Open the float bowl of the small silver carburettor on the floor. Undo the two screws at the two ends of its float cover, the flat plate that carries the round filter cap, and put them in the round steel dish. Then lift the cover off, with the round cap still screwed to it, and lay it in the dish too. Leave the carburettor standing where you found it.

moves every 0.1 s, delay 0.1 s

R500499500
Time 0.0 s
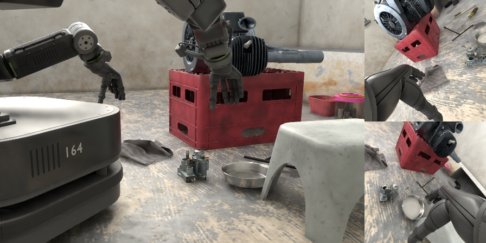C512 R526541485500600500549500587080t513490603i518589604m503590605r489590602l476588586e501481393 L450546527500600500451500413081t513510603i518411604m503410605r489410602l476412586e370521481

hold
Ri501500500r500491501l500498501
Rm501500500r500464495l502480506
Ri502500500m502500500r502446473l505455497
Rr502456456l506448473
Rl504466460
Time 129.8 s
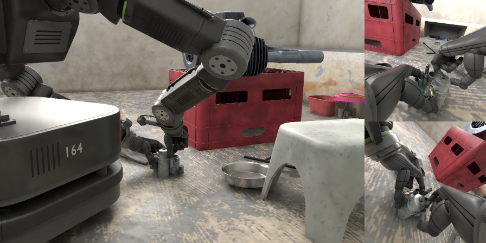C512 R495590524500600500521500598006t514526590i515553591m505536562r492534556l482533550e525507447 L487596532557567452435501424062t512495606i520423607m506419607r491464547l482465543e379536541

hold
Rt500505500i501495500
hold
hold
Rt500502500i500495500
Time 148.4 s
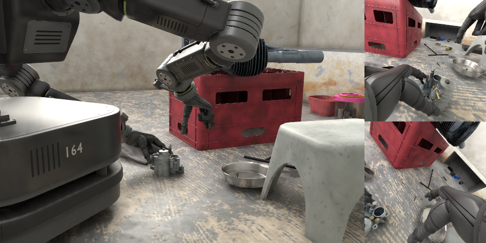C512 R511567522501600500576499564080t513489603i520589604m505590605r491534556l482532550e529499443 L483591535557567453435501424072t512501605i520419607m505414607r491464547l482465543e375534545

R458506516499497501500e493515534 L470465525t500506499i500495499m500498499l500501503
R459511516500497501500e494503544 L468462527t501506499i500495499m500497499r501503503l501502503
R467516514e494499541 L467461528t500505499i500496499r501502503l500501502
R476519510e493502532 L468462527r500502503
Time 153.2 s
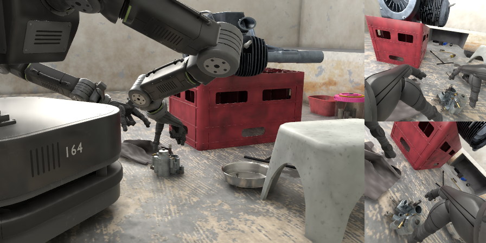C512 R492583529500600500574500567080t513489603i520589604m505590605r491534556l482532550e523508463 L465571550557567452435501424081t512510603i520415605m505411606r492466556l482467550e356516562

R499526500
R500520500
R499515500
R500509500
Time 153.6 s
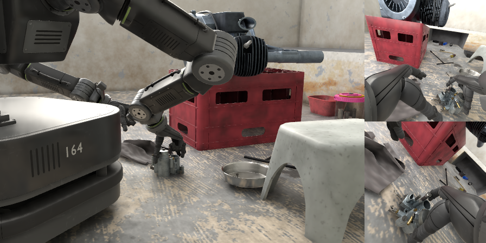C512 R492592529501600500574500567080t513489603i520589604m505590605r491534556l482532550e520512464 L465571550557567452435501424081t512510603i520415605m505411606r492466556l482467550e356516562

hold
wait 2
Rt500502501
hold
Rt500503501
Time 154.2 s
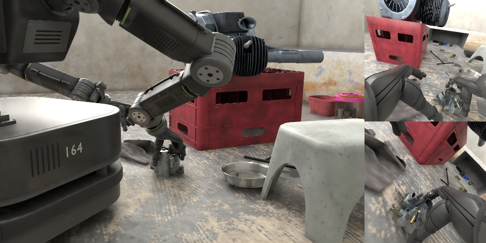C512 R492593529501600500574500567080t513487602i520589604m505590605r491534556l482532550e519514465 L465571550557567452435501424081t512510603i520415605m505411606r492466556l482467550e356516562

Rt500503501i500494501m500496500
Ri500492501m500494500
Rt500502501i500493501m500494501
Ri500495500m500494500
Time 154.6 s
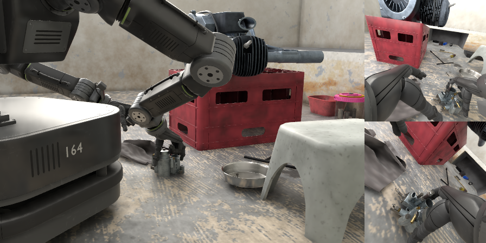C512 R491593529501600500574500567080t513487602i520582605m505586605r491534556l482532550e519514465 L465571550557567452435501424081t512510603i520415605m505411606r492466556l482467550e356516562

Ri500495500m500494500
R500500500
Ri500501500m500495500
Rt500507502i500498500m500498500
Rt500517504i499492501m500493500r500500498l500501499
Rt500529504i499485500m500487499l500500498
Rt501534502i499482500m500481498r500500497
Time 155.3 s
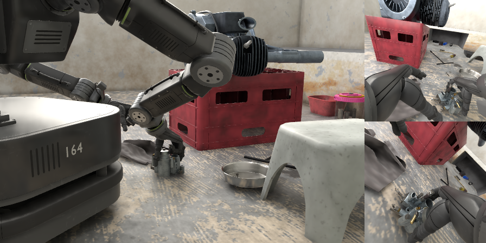C512 R492593529501600500574500567075t513492604i520578605m505580605r491534555l482533550e519514465 L465571550557567452435501424081t512510603i520415605m505411606r492466556l482467550e356516562

Rt500529502i499481500m500480498l501500498
Rt499524501i498480500m500479498r500500498l501501498
Rm500479497r500500498
Rm501478497r500500498l500500498
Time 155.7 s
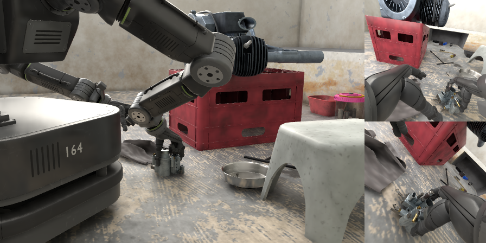C512 R491593530501600501574499567064t513501606i522575606m504581605r491534553l482533547e519514465 L465571550557567452435501424081t512510603i520415605m505411606r492466556l482467550e356516562

Rr500500498l500500498
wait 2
R501497499i496483499m501478497r500500498l500501498
R501492499499499501500
R500487499499493501500
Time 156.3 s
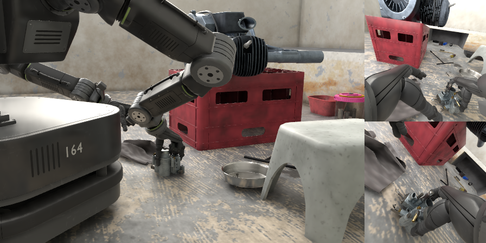C512 R491593529501600501574499567064t513501606i522575606m504580605r491534550l482534544e520514464 L465571550557567452435501424081t512510603i520415605m505411606r492466556l482467550e356516562

R499485500499486500500t500523501r500501498l500501499
R498488500499479500500e511483493
R499492500500476500500t502524500i497488499r500501498e511483492
R499496500500472500500e510483491
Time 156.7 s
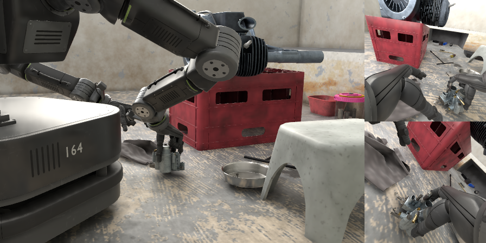C512 R491589529500600500562500579063t511500606i521572606m504580606r492535548l482535543e522510462 L466571550557567452435501424081t512510603i520415605m505411606r492466556l482467550e356516562

R499495499500470500500e509484490
R498496499500467500500e509483491
R498496500500465500500e509481494
R498498499500463500500e508480498
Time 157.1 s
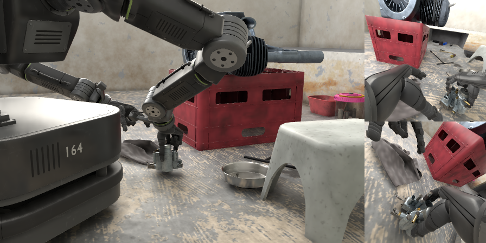C512 R491589529501600500530500595062t512500606i521571606m504579606r492535547l482535543e525504459 L465571550557567452435501424081t512510603i520415605m505411606r492466556l482467550e356516562

R498497500500461500500
R498497499500460501500
R498497500500459501500
R497497500500458501500
